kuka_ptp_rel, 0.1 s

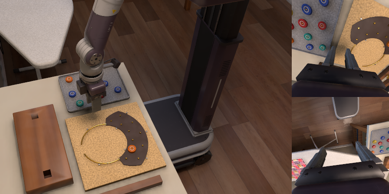R joints -10 26 23 128 -1 3 10, 318 -145 234, 0 0 -100, 0 100 0, 94. L joints 13 63 32 62 -1 22 -3, 487 285 68, 1 1 -100, -15 99 1, 32. Torso joints 930. Base. Camera 639 991 924, -29 -60 -75, -93 36 7

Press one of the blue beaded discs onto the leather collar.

L: PTP_REL {A1 -2.99, A2 1.61, A3 -1.14, A4 -1.73, A5 0.03, A6 1.29, A7 4.08}
